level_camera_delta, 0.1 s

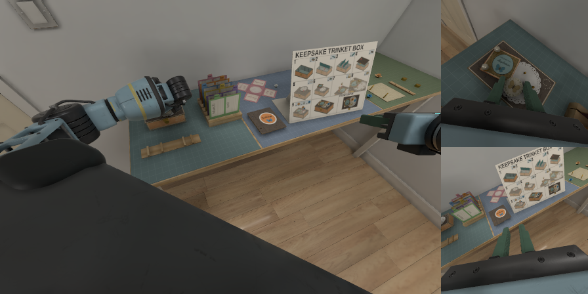R 348 247 268, 0 57 82, 100 0 0, 20. L -246 460 567, -51 74 44, 64 -1 77, 39. Base. Head 25 53. Camera 534, 0 79 61, 100 0 0

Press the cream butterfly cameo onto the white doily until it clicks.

R499500503500500500500 L500512500497501498462 B500500500
